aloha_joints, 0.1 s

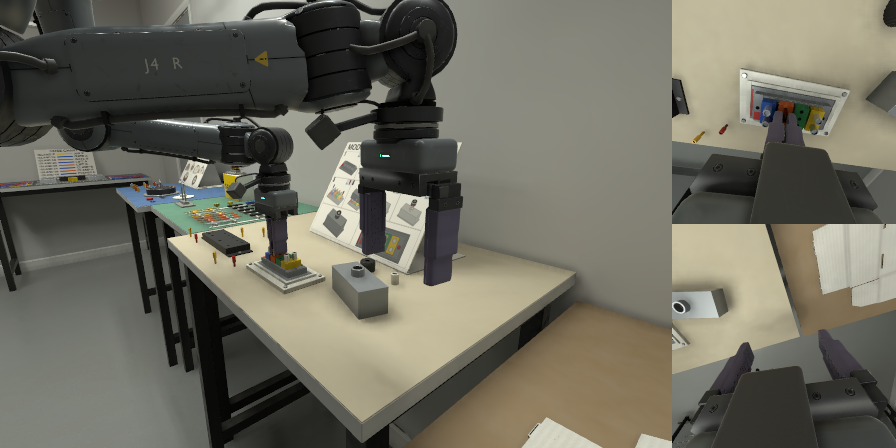R joints -21 -8 24 123 6 -101 -23, 269 -369 155, 0 0 -100, -14 -99 0, 94. L joints -3 3 -36 92 -24 -87 61, 316 11 59, 0 0 -100, 1 -100 0, 6. Torso joints 671. Base. Camera 2 -600 280, 59 77 -25, 79 -61 -2
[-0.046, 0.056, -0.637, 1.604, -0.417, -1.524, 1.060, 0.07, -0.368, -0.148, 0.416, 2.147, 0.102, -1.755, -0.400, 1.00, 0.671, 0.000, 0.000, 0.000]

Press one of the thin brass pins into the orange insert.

[-0.041, 0.069, -0.654, 1.587, -0.409, -1.501, 1.069, 0.00, -0.369, -0.149, 0.417, 2.150, 0.102, -1.756, -0.400, 1.00, 0.670, 0.000, 0.000, 0.000]
